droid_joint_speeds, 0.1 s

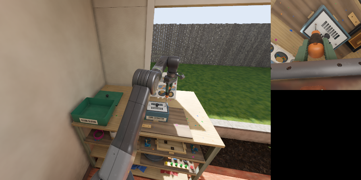R joints 51 56 26 0 98 114, 444 -583 1146, 0 1 -100, -25 97 1, 31. Torso joints 512. Camera -87 -41 1577, 77 -37 -52, -43 -90 0

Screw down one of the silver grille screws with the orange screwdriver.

[-0.01, -0.02, 0.03, -0.02, 0.00, 2.17, 0.81, 0.000]
